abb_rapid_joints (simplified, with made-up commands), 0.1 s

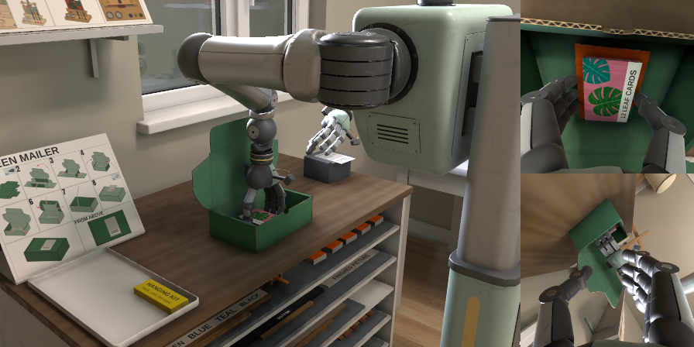R joints 77 75 -98 98 -40 50 -25, 473 -262 952, 0 88 -47, -86 24 45, 43, tips 0 -31 145, 23 30 147, 0 30 147, -23 30 147. L joints 91 2 -116 87 -64 2 87, 482 -25 819, 0 1 -100, -4 100 1, 84, tips 0 50 145, 23 -51 147, 0 -51 147, -23 -52 147. Torso joints 749. Base. Camera -335 924 1382, 62 -71 -34, -76 -65 -1
T_ROB_R: MoveAbsJ [76.8,75.1,-98.2,97.5,-39.7,49.9,-25.4], v10, fine, tool0;
T_ROB_R: g_MoveTo 43.0;
T_ROB_R: Set_thumb [0.0,-31.2,145.2];
T_ROB_R: Set_index [23.0,29.9,146.7];
T_ROB_R: Set_middle [0.0,29.5,147.1];
T_ROB_R: Set_ring [-23.0,29.8,146.7];
T_ROB_L: MoveAbsJ [90.7,2.0,-116.4,86.8,-64.4,2.0,87.2], v10, fine, tool0;
T_ROB_L: g_MoveTo 83.8;
T_ROB_L: Set_thumb [0.0,50.1,145.2];
T_ROB_L: Set_index [23.0,-51.0,146.7];
T_ROB_L: Set_middle [0.0,-51.4,146.8];
T_ROB_L: Set_ring [-23.0,-51.9,146.9];
Set_torso [748.8];
Set_base [0.0,0.0,0.0];

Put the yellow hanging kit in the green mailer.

T_ROB_R: MoveAbsJ [76.6,75.2,-97.8,97.7,-40.0,49.9,-25.4], v20, fine, tool0;
T_ROB_R: Set_thumb [0.0,-30.9,145.2];
T_ROB_R: Set_index [23.0,29.3,146.6];
T_ROB_R: Set_middle [0.0,29.0,147.1];
T_ROB_R: Set_ring [-23.0,29.4,146.6];
T_ROB_L: MoveAbsJ [95.1,3.2,-114.3,90.6,-66.6,4.6,89.4], v200, fine, tool0;
T_ROB_L: g_MoveTo 80.4;
T_ROB_L: Set_index [23.0,-50.0,146.7];
T_ROB_L: Set_middle [0.0,-50.4,146.8];
T_ROB_L: Set_ring [-23.0,-50.2,146.8];
Set_torso [747.8];
Set_base [-0.1,0.0,0.0];
